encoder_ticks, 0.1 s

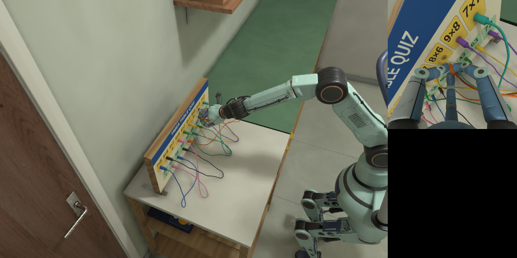R joints -11 27 86 -67 19 -118, 708 71 189, 76 -13 -64, -66 -16 -74, 9, tips 0 -15 147, 13 2 144, -10 2 143. Torso joints 193. Base. Camera 259 963 1198, 33 -59 -73, -90 -43 -6
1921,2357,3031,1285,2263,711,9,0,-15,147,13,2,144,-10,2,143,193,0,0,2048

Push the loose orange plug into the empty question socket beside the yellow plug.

1920,2357,3030,1284,2265,714,0,0,-14,147,-2,-1,137,3,0,137,193,0,0,2048
